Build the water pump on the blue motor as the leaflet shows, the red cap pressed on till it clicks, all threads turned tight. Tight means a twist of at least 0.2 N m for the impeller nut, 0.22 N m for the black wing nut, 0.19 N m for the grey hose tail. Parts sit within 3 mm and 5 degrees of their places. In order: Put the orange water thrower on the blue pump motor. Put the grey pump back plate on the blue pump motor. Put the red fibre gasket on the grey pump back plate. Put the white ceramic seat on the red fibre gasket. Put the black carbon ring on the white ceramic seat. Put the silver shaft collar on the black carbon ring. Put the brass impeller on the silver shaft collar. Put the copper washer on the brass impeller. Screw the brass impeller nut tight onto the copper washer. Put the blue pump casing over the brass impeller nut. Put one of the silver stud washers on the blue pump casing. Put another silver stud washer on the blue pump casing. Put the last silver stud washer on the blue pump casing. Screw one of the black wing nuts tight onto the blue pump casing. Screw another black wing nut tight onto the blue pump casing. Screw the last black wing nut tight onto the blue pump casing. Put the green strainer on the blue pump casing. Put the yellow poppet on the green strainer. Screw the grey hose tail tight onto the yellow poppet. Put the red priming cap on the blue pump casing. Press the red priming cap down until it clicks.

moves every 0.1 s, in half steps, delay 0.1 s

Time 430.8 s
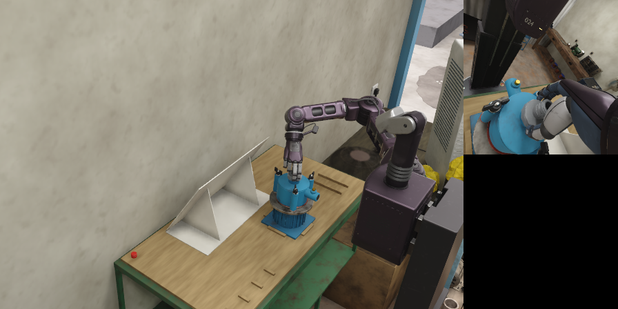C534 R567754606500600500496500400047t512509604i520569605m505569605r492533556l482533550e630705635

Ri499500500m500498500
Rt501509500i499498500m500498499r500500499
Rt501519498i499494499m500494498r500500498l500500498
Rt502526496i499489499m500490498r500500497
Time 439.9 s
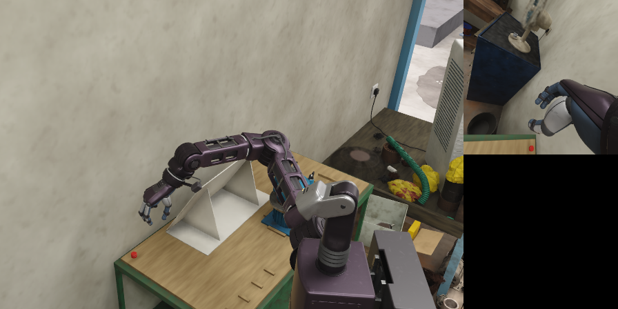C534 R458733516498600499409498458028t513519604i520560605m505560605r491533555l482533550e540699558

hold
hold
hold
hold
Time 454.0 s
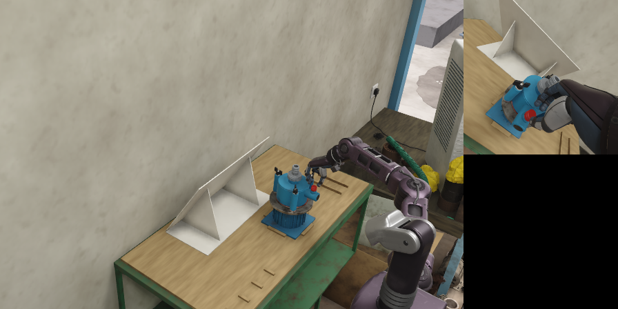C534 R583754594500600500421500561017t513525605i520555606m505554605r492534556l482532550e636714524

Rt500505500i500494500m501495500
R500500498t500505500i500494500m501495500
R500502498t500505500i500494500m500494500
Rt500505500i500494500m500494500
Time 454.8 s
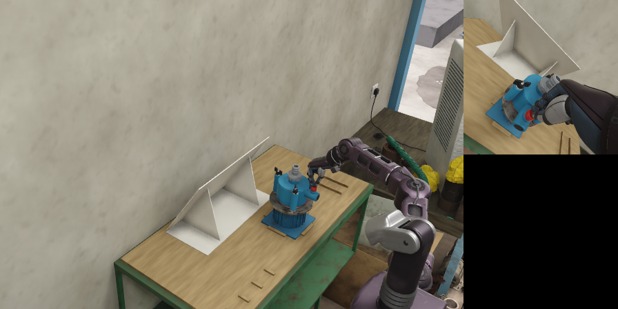C534 R583755594500600500421500561000t513535605i520543606m505543605r492533556l482532549e636714524

R498506498t502518492i497491496m499491495l501500498
R498508498t501508497i499495498m500496498r500500497l501501498
R501510496t501506498i500496499m500497499l501500498
R500514498t502514494i498492497m499494497r500500498l500500498
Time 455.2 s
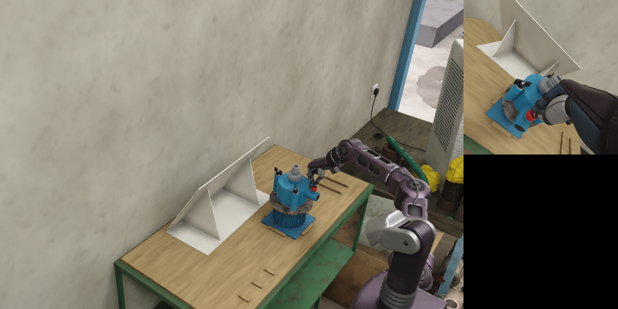C534 R583756595500600500421500561000t512537604i519541605m505542604r492534552l483533547e636714525

R500518498t503521490i497490495m499490494r500500498l500500498
R500520498r500500498
R502522500i497490495m500491495r500500498l500501498
Rt503517492i497491496m501493497r500501498
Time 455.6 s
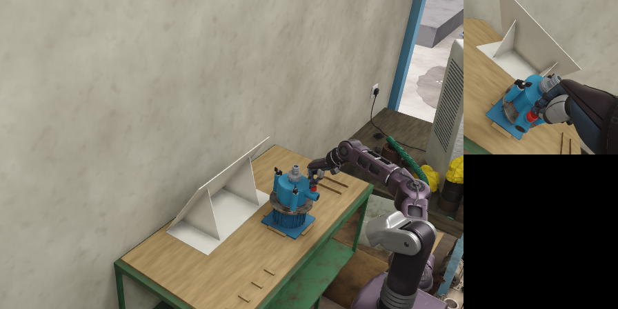C534 R583756594499600501421499561000t512541603i520540604m503539603r492533550l482534545e636715525

hold
Rt501515492m499494496l500501499
Rt500510496i497495498m499496498r499501499l500501500
R500516498t499508496i497496498m498497498r499501500l500500501
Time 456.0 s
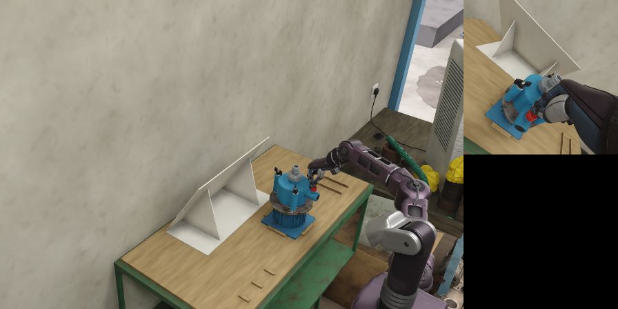C534 R583756595499600501421498561000t515541603i521540605m506539603r492534548l482535543e636715525

R500496498t499509496i497495498
R502468498i498495498m499498499
R509432494t500498500i500503501m501507502r500500502l500500501
R515404483t500477503i502519502m501524503r501498503l501498503
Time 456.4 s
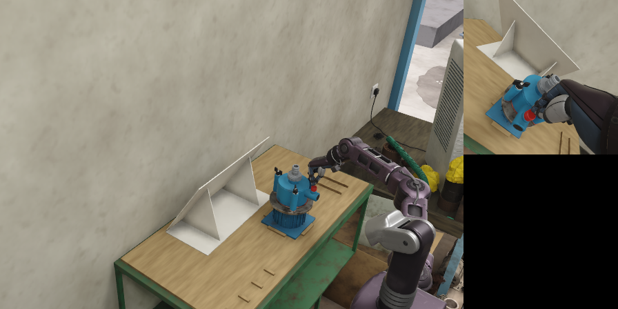C534 R584753595500600500421500561000t513541603i520541605m504539603r491535548l482535544e636714524

R528408471t500463502i501531501m501533502r500500504l501498505
R535424466t499466501i500524500r500500503l500499504
R534450470i498517498m500516499r500500502l500500503
R527468477r500500502
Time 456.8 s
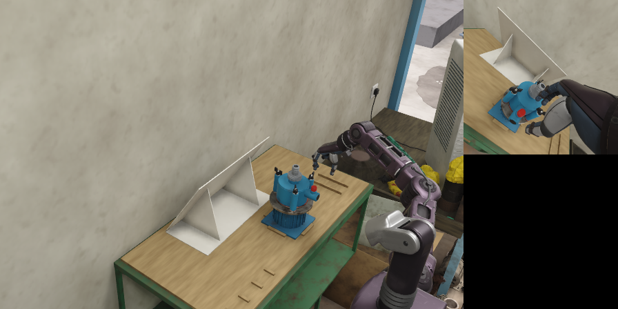C534 R589736590500600500421500561050t513508605i521570607m505571606r492534553l482533549e641711523

R515484486
Rr500500502
hold
hold
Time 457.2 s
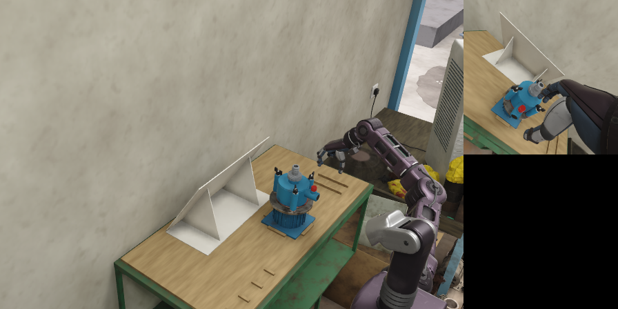C534 R592733588500600500421500561060t512503604i520575605m505576605r492534555l482533550e644712521

hold
hold
hold
hold
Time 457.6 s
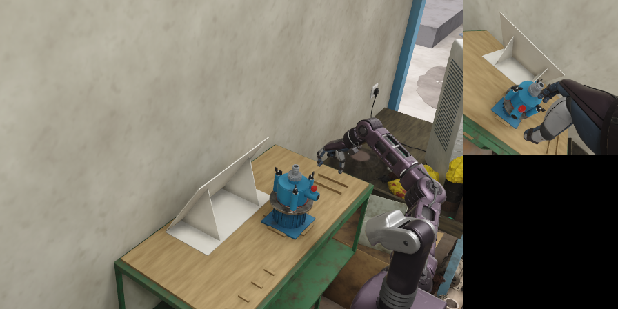C534 R592733588500600500421500561060t512503604i520575605m505576605r492534555l482533550e644712521

hold
hold
hold
hold
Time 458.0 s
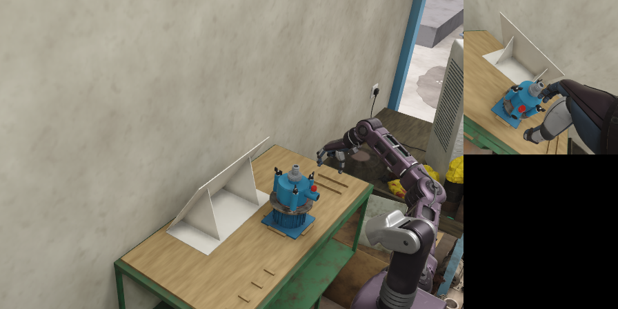C534 R592733588500600500421500561060t512503604i520575605m505576605r492534555l482533550e644712521

done
